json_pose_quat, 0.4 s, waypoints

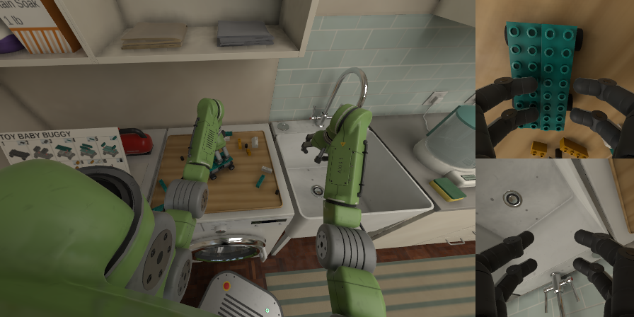R 654 -43 166, 41 11 -91, 7 99 16, 44, tips 18 -30 146, 18 30 146, -18 30 146, -18 -30 146. L 527 342 67, 0 0 -100, 47 88 1, 34, tips 19 25 130, 18 -25 130, -18 -25 130, -18 25 130. Base. Camera 103 34 680, 57 28 -77, 43 -90 0
{"right": {"position": [0.654, -0.043, 0.166], "rotation": [0.206, 0.052, 0.975, 0.069], "gripper": 0.044, "thumb": [0.018, -0.030, 0.146], "index": [0.018, 0.030, 0.146], "middle": [-0.018, 0.030, 0.146], "ring": [-0.018, -0.030, 0.146]}, "left": {"position": [0.527, 0.342, 0.067], "rotation": [0.001, 0.241, 0.970, 0.003], "gripper": 0.034, "thumb": [0.019, 0.025, 0.130], "index": [0.018, -0.025, 0.130], "middle": [-0.018, -0.025, 0.130], "ring": [-0.018, 0.025, 0.130]}, "base": [0.000, 0.000, 0.000]}

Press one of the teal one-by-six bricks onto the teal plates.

{"right": {"position": [0.654, -0.044, 0.165], "index": [0.018, 0.031, 0.146], "middle": [-0.018, 0.031, 0.146], "ring": [-0.018, -0.031, 0.146]}, "left": {"position": [0.521, 0.347, 0.072], "rotation": [0.003, 0.258, 0.966, -0.001], "gripper": 0.023, "thumb": [0.019, 0.019, 0.130], "index": [0.018, -0.019, 0.130], "middle": [-0.018, -0.019, 0.130], "ring": [-0.018, 0.018, 0.130]}}
